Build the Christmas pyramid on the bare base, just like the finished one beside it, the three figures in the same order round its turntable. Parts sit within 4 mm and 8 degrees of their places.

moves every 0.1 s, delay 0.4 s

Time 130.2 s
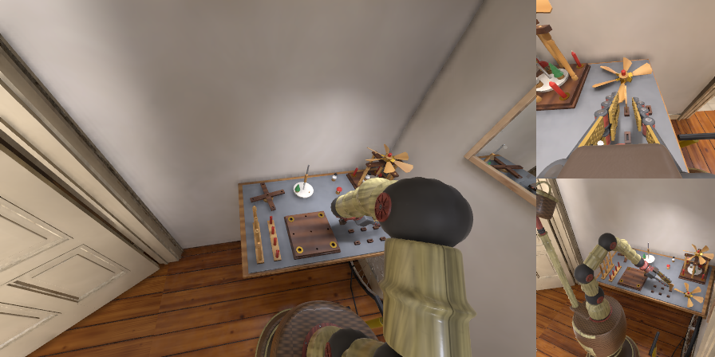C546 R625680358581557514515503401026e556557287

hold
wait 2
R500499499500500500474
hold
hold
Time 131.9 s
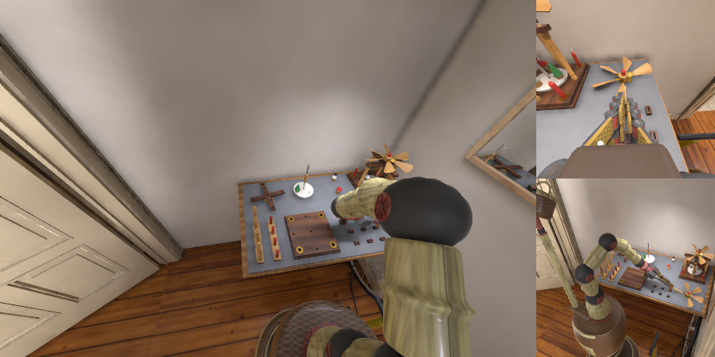C546 R625681358581557514515503401002e557557287

R500484498501502501500
R500479498502505504500
R501474498504510509500
R502468496506517515500
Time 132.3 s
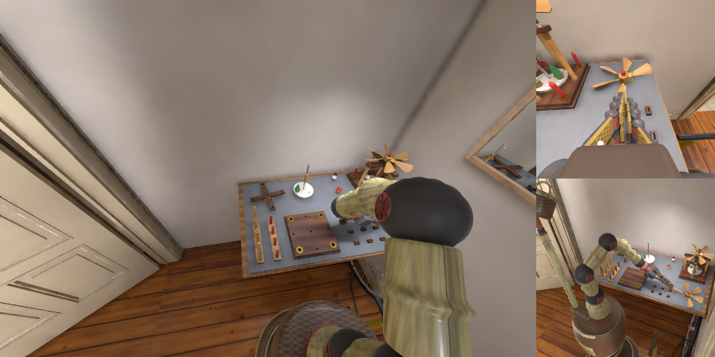C546 R625680358581557514515503401002e556556287

R504465493508522519500
R506467491509525521500
R509475488510526523500
R512486485510527524500
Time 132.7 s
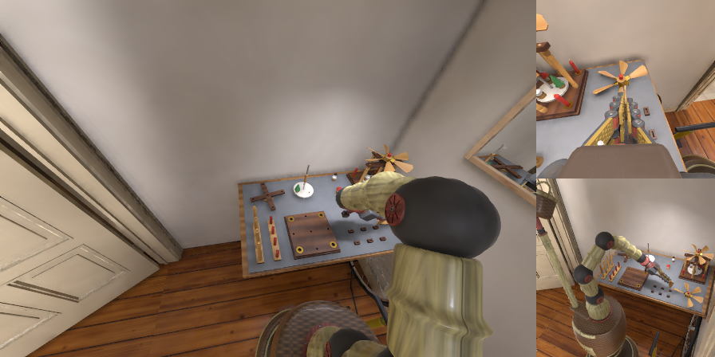C546 R626669357575566506500510400002e556549280

R515495482510527523500
R516502482510527523500
R516504483511527523500
R515506484511526522500
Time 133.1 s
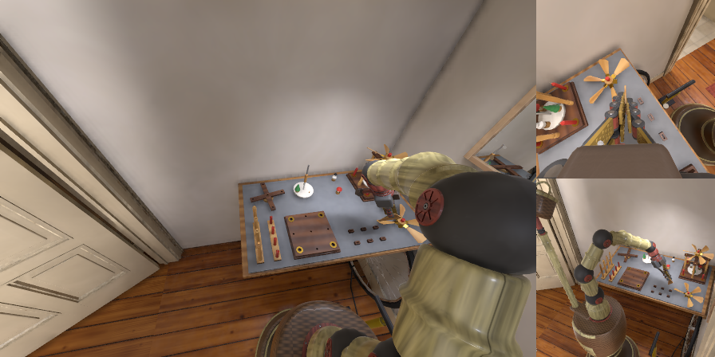C546 R629659353549587494459517410002e561542275

R515508484511526522500
R514510486511527522500
R513510487511527522500
R513511489511526521500
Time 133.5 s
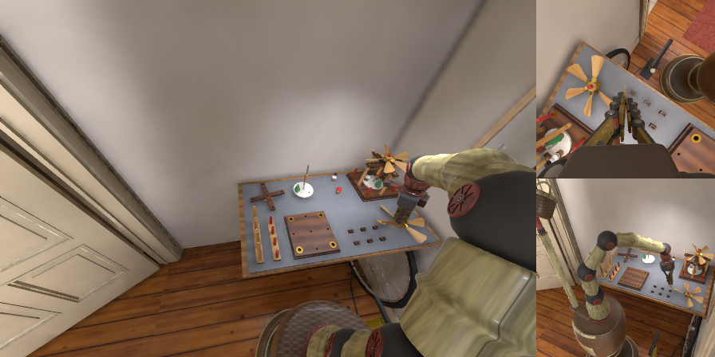C546 R634660346518598495427510433002e568541275

R513512489512526521500
R513513490512527522500
R513514491512527522500
R512516492512527521500
